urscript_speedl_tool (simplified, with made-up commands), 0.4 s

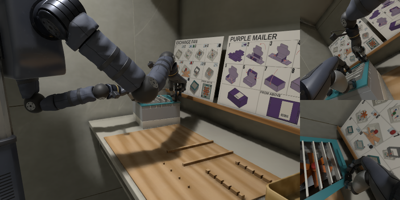R 120 248 1153, 0 100 -1, 54 1 84, 29, tips 12 26 124, 24 68 125, 6 70 125, -10 41 60, -21 39 54. L -37 244 1133, 63 69 36, -59 73 -35, 11, tips 16 -29 124, 15 -66 125, 6 -44 74, -10 -40 66, -21 -40 59. Base. Camera 1189, -1 22 98, 100 3 0

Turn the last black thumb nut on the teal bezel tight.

right: speedl(in_tool([-0.002, 0.001, 0.002, -0.03, 0.00, -1.55]), a=5)
right: rq_move(204)
right: set_thumb([0.004, 0.012, 0.000])
right: set_index([0.000, -0.010, 0.000])
right: set_middle([0.000, -0.012, 0.000])
right: set_ring([0.000, -0.002, 0.005])
right: set_little([0.001, -0.001, 0.007])
left: speedl(in_tool([0.000, 0.000, 0.000, 0.00, 0.00, 0.00]), a=5)
left: rq_move(174)
left: set_thumb([0.000, 0.000, 0.000])
left: set_index([0.000, 0.000, 0.000])
left: set_middle([0.000, 0.000, 0.000])
left: set_ring([0.000, 0.000, 0.000])
left: set_little([0.000, 0.000, 0.000])
set_base([0.000, 0.000, 0.000])
